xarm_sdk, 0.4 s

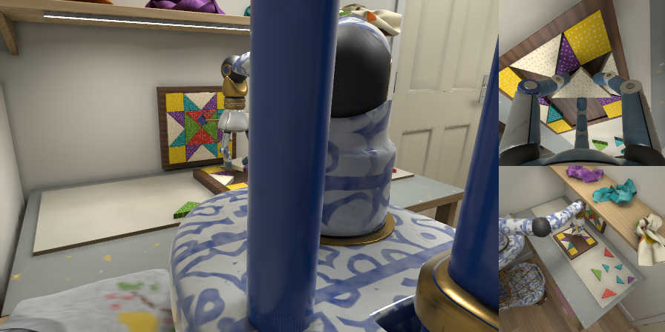R 602 -128 72, 1 0 -100, 57 -82 0, 42, tips 0 -29 146, 24 14 147, -26 15 146. Base. Camera -238 275 339, 84 -45 -29, -47 -88 2
arm.set_servo_cartesian([602.1, -128.4, 71.6, 179.9, -0.6, 35.1])
arm.set_gripper_position(250)
arm.move_thumb(0.0, -28.6, 146.3)
arm.move_index(24.4, 14.2, 146.5)
arm.move_middle(-26.0, 14.9, 146.4)
base.move(0.0, 0.0, 0.0)

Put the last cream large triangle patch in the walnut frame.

arm.set_servo_cartesian([567.1, -227.5, 70.4, 179.7, 0.2, 57.8])
arm.set_gripper_position(163)
arm.move_thumb(0.0, -23.6, 144.7)
arm.move_index(19.1, 12.1, 144.8)
arm.move_middle(-20.2, 11.2, 144.7)
